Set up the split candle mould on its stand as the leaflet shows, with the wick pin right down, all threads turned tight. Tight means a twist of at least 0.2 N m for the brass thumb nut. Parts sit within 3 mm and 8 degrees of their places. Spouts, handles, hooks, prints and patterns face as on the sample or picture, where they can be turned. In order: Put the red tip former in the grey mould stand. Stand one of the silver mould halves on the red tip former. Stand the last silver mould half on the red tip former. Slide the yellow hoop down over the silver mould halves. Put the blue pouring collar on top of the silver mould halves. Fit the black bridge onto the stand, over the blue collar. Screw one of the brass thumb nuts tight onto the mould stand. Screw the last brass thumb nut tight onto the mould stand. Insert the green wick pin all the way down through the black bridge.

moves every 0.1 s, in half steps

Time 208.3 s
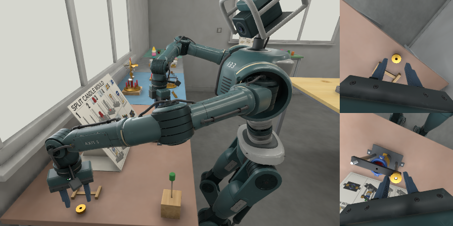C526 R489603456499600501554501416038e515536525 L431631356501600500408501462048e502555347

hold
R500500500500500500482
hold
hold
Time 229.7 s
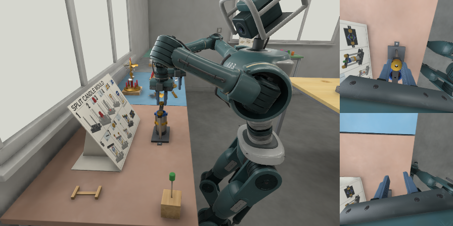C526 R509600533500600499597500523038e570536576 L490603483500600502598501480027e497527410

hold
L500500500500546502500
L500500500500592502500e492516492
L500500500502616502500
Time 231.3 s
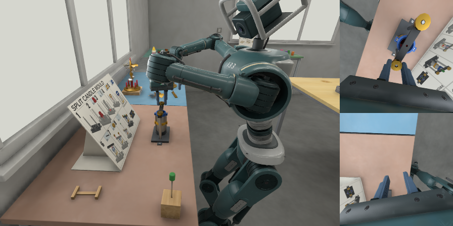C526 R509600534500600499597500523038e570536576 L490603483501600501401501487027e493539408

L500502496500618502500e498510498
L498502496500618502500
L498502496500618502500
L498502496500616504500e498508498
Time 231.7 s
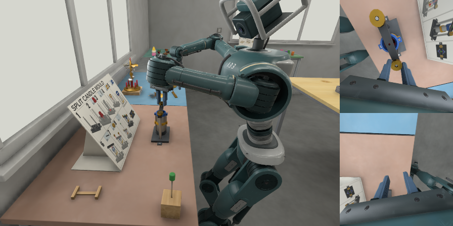C526 R509600534500600499597500523038e570536576 L490603483501600501424501565027e493542408

L498502496500616504500
L496502496500618504500
L496502496500618502500e498508498
L496502498502616502500
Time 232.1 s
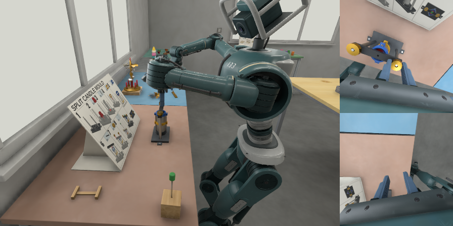C526 R509600534500600499597500523038e570536576 L490603483500600500498500600027e493544408

L496502498502616502500e498506498
L496502498502616502500
L496502500502616502500e498506496
L498502500500618502500
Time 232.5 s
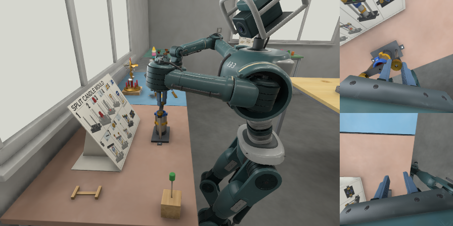C526 R509600533500600499597500523038e570535576 L490603483499600501572500569027e492545407

L498502500500610502500
L498502500502572502500
hold
hold
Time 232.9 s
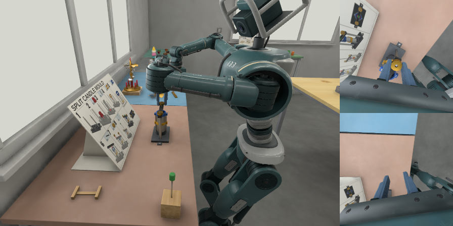C526 R509600533500600499597500523038e570535576 L490603483499600502597500524027e492547406

L498502500500500502500
L498502500500500500511
hold
hold
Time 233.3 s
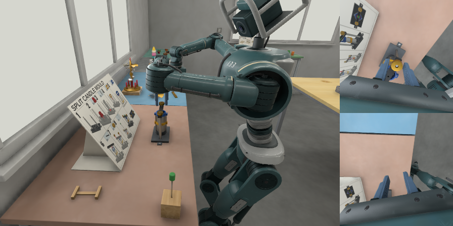C526 R509600533500600499597500523038e570535576 L490603483500600502597500524038e492547407

hold
L500500500500492502500e502488500
L500500500500454500500
L500498502500412500500
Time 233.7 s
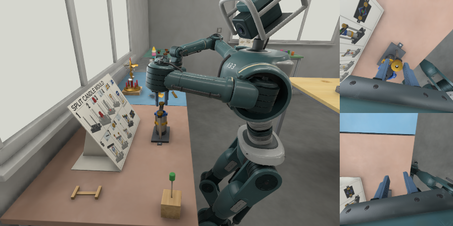C526 R509600533500600499597500523038e570536576 L490604483499600502590500544038e492546407

L500498500500388498500
L500500500500384498500e500494502
L500500500500384498500
L500500500498382500500e502490504
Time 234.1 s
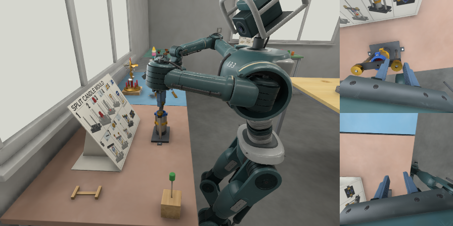C526 R509600533500600499597500523038e570535576 L490603483499600501529499596038e492545407

L502502500498382500500
L500500500500384500500e502488502
L500498500500384498500
L500500498500382498500
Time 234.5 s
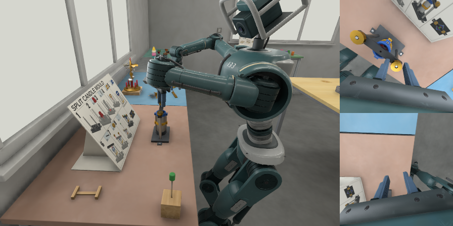C526 R509600533500600499597500523038e570536576 L490603482500600500448500586038e493543408

L500500500500382498500e502488498
L500500500500382500500
L500498500500384500500
L502500500500384498500e502488500
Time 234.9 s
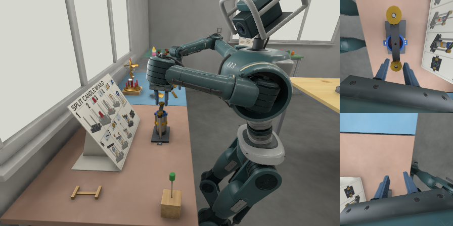C526 R509600533500600499597500523038e570536576 L490603482500600501402500519038e493541408

L500500500500382498500
L500500500500382498500
L500500500500382498500e502488500
L500500500500384500500
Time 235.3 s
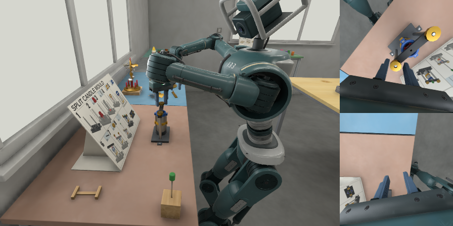C526 R509600533500600499597500523038e570536576 L490603483501600502420502440038e493538407

L500500500500384500500
L500500500500382498500e504482502
L500500500500382498500
L500500500500382498500
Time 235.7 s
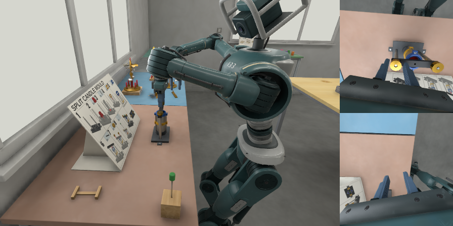C526 R509600533500600499597500523038e570536576 L490603483501600502491502400038e494535408

L500500500500384498500e506480504
L498498498500382500500
L500498500500382500500
L500500500500384498500
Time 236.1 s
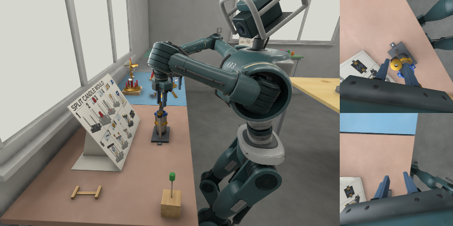C526 R509600533500600499597500523038e570536576 L490603482500600503568502427038e495531408

L500500500500394498500e508480508
L498500500500410500500
L500500500500444500500
hold
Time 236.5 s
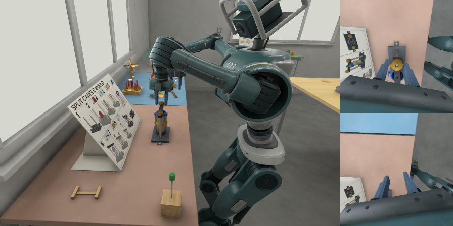C526 R509600533500600499597500523038e570536576 L490603482499600502596501472038e497528409

hold
L500500500500500500482
hold
hold
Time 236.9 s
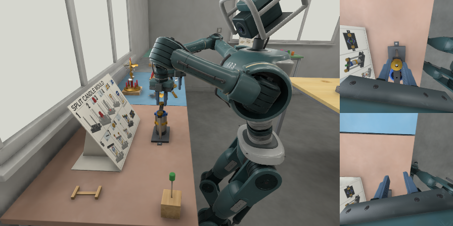C526 R509600533500600499597500523038e570536576 L490603482499600502596501472028e497528409

hold
L498500500500508500500
L498500500500546500500
L498500500500590500500e494514494
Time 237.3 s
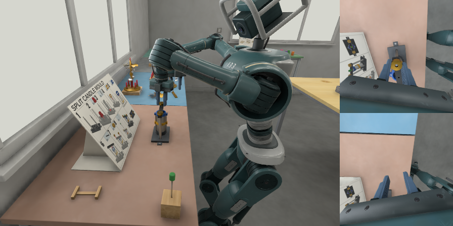C526 R509600534500600499597500523038e570536576 L490603482500600502588501452027e496529409

L498500500500612502500
L500500500500616502500
L500500500500618502500e494518494
L500500498500618502500
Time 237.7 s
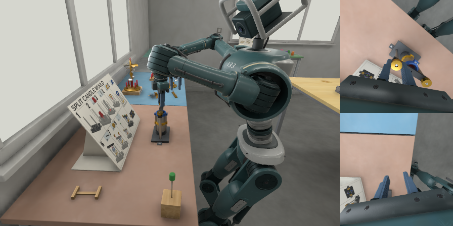C526 R509600534500600499597500523038e570536576 L490603483501600502524502403027e495533408

L500500498502618502500
L502500498502618502500e494518494
L502500498502618502500
L502500496502618502500e496514494
